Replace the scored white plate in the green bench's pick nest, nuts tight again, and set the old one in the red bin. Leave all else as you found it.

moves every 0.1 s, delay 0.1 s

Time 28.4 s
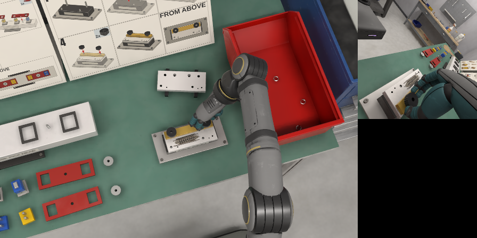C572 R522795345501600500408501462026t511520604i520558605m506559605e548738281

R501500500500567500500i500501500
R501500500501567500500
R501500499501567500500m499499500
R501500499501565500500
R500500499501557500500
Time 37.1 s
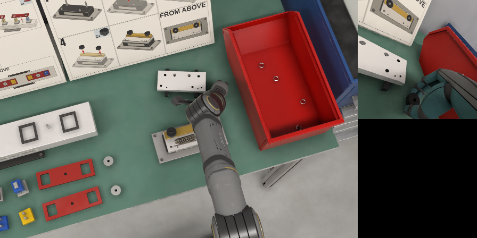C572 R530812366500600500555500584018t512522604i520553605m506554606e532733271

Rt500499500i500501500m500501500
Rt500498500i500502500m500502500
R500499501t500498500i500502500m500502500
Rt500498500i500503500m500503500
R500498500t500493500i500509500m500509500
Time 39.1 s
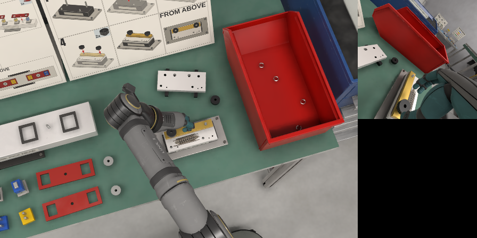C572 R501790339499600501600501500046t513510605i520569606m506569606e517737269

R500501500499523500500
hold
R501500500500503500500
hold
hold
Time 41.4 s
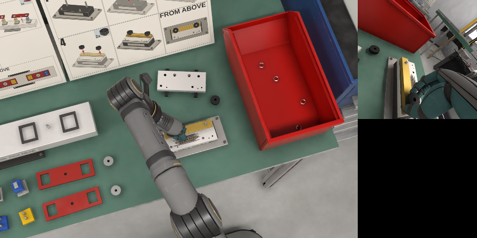C572 R500798339500600500591500460018t514523604i521553605m506554605e513747279

R501499501500441500500t501519494i498490497m499490496
R500499501500435500500t501522492i498489496m499488495
R500499500500434500500t502524491i497488496m499487495
R500499500500434500500t502526490i497487495m500487494
R500499500501434500500
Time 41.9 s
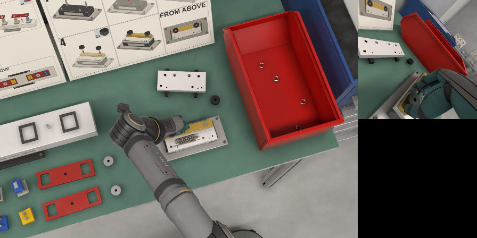C572 R500798339500600500588501547017t513523604i520553605m505553605e520733264

R500499500501434500500
R500499500500435500500
R500499499500437500500
R500499499500444500500
R501499500500451501500
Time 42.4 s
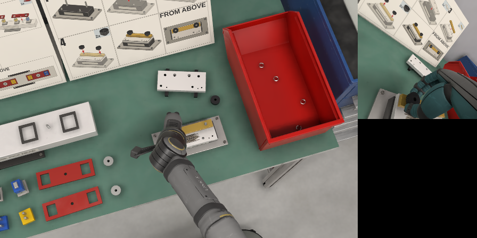C572 R500798339500600499508501600017t514524604i519554605m506554605e537724250

R501499500500457501500
R501499500500459501500
R501499501500459501500
R501499501500458501500t501524491i498485495
R501499501500452501500
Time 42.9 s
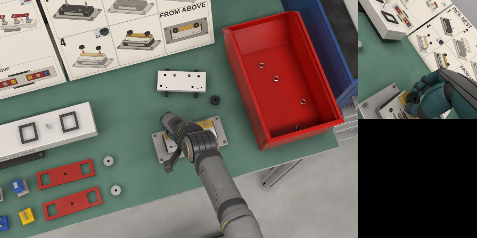C572 R500798339501600500439501579017t514524604i520554605m506554605e541723250

R501499501499444501500
R500499501499438501500
R500499501499435502500
R500499500499434502500
R501499500499434501500
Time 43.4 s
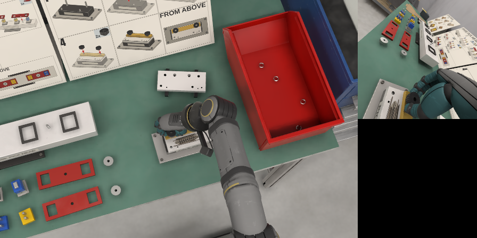C572 R500798339501600501400501509017t514524604i520554605m506554605e539727263

R501499500499433501500
R501499501499434500500
R501499501499434500500
R501499501499435500500
R501499500499449500500
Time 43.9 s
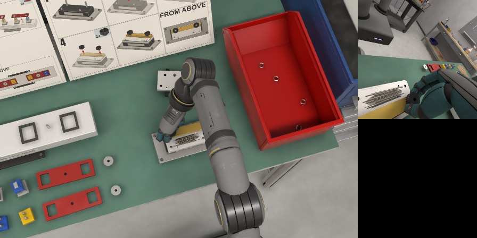C572 R500797339500600501440501420017t513524604i520554605m506554605e534743284

R501499500499471500500
hold
Rt500521492i499488496m499488495
Rt500518494i499489497m499489496
Rt500516495i499491497m499491497
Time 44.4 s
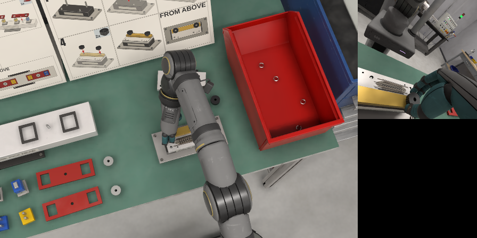C572 R500797339500600500472500404017t513524604i520553605m506554605e530752291

R496499497500507500500t500508498i499496499m500495499
R488500493500518500500t501500500i499500500m501500500
R483499492500527500500t501500500i499502500m501501500
R481499493500531500500t500501499i499503500m500504500
R484500494500533501500t500504499i500504500m500504500
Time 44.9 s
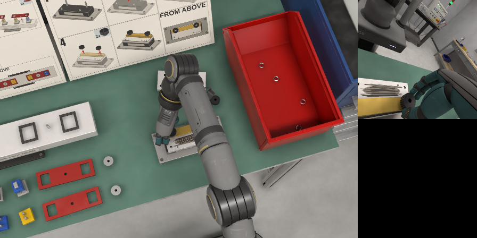C572 R497797337501600500452501412027t513514605i520554605m506554605e531748288

R488500494500533501500t501505499i500504500m500504500
R492499494500534501500t503503499i500506500m500506500
R496499494499534500500
R500499495500534500500t505502500
R504499495500534500500t508502500m499501500
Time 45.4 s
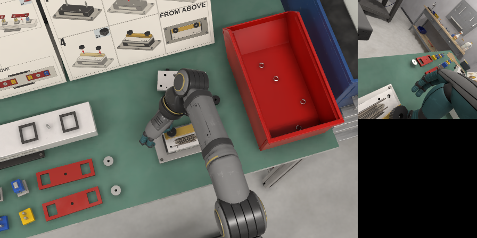C572 R492798335500600500416500446031t507517603i520561605m506561605e534738279

R508499497500534500500t510500501
R510499501500534500500t509496501
R511500506500534501500t506493502
R511500509500534501500t502493501
R510500512500533500500t499493501
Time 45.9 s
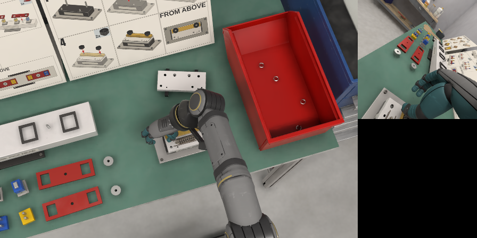C572 R494797335500600500400500495029t519520604i520562605m505562605e538730267

R509499514500533500500t497495501
R508499516500533500500t496497500
R507499518500533500500t494498500
R504500518500532500500t493501500
R501500518501532500500t492504500
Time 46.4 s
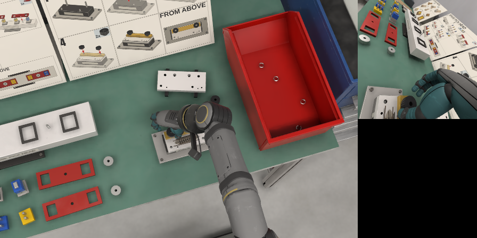C572 R498797342500600499413501549039t517510605i520562605m505562605e539726260

R498499515501532500500t493506499
R497499512501533500500t496509499
R495500508500533500500t499508499
R494500504500533500500t501507499
R495500501500532500500t503504500
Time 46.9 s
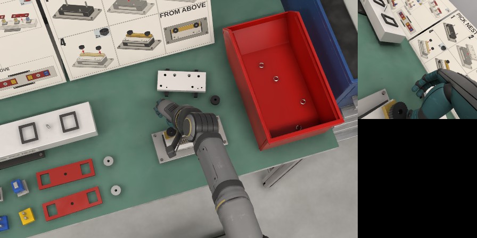C572 R498797347500600499444501583031t508517604i520562605m505562605e538725257

R496500497500532500500t504501500
R497500494500532500500t507499501
R499500492500533499500t507495501
R503501490500533499500t507492502
R508501490501534499500t505489502
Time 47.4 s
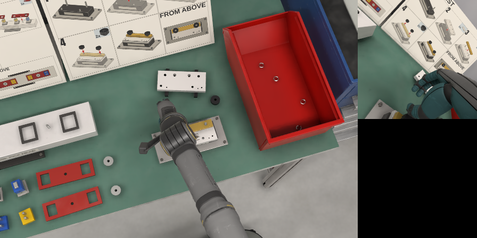C572 R496797346499600499490501599023t513526603i520562605m505562605e534725253

R513501490501534499500t502488502e490501494
R516501490500534499500t499488501
R517500491500533499500t496490501
R518500493500533499500t493493500
R518499496500533499500t492497500
